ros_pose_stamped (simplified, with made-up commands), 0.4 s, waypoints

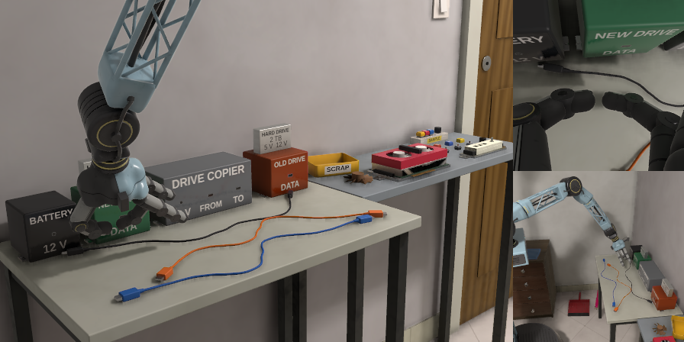R 926 151 832, 42 -31 -85, -42 -90 12, 8, tips 0 -16 158, 30 123 159, 0 14 160, -30 123 159. Camera 56 865 1242, 58 -77 -27, -80 -60 -2
pose: {position: {x: 0.9258, y: 0.1513, z: 0.8322}, orientation: {x: 0.943, y: -0.195, z: 0.246, w: 0.116}}
gripper: {position: 0.0076}
thumb: {thumb_x: 0.0000, thumb_y: -0.0165, thumb_z: 0.1575}
index: {index_x: 0.0303, index_y: 0.1228, index_z: 0.1588}
middle: {middle_x: 0.0000, middle_y: 0.0144, middle_z: 0.1601}
ring: {ring_x: -0.0303, ring_y: 0.1228, ring_z: 0.1588}

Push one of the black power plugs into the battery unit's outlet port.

pose: {position: {x: 0.9666, y: 0.1174, z: 0.7983}, orientation: {x: 0.943, y: -0.191, z: 0.245, w: 0.116}}
gripper: {position: 0.0075}
thumb: {thumb_x: 0.0000, thumb_y: -0.0169, thumb_z: 0.1575}
index: {index_x: 0.0303, index_y: 0.1253, index_z: 0.1563}
middle: {middle_x: 0.0000, middle_y: 0.0149, middle_z: 0.1596}
ring: {ring_x: -0.0303, ring_y: 0.1253, ring_z: 0.1563}
